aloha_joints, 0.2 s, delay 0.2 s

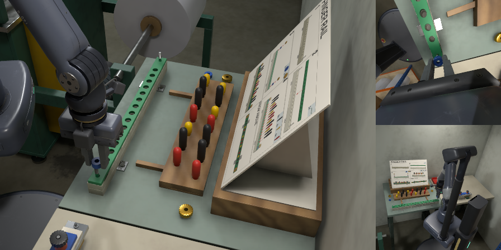R joints 34 32 115 0 32 -101, 329 -183 90, 1 0 -100, 92 -40 1, 23. Torso joints 514. Base. Camera 389 -804 745, 15 72 -67, 99 -16 4
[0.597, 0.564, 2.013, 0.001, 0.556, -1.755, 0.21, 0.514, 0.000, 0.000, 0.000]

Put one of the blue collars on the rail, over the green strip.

[0.608, 0.559, 2.026, -0.005, 0.550, -1.762, 0.10, 0.514, 0.000, 0.000, 0.000]
